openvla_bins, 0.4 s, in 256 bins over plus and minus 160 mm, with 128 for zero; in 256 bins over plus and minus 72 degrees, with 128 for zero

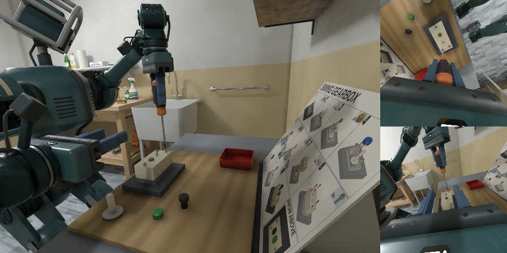R -157 19 376, 36 -27 89, 93 5 -36, 46. L -87 -76 547, 5 96 26, -49 -21 85, 29. Base. Camera 1159, -6 -96 -26

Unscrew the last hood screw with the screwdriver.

128 128 128 128 128 128 107 123 127 132 133 212 151 2 128 128 128
